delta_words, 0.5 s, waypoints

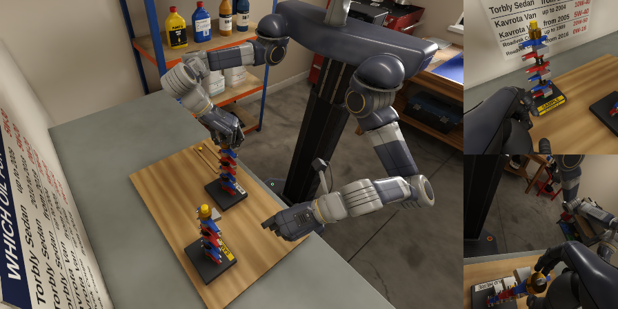R -12 523 562, 0 100 0, 99 0 -11, 37, tips 15 21 125, 24 73 126, 7 73 125, -10 40 66, -21 39 59. L 133 622 354, -22 88 42, 89 0 45, 23, tips 16 -20 106, 17 -73 107, 6 -44 74, -10 -41 66, -21 -39 60. Base. Camera 808, 1 72 70, 100 -1 0

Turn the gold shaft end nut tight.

R right 0 tipaway 0 close 26t501515497i499490499m499491499r500500497l500500498 L right 0 open 1t500500501i500500500m500500500r500500500l500500500 B500500500
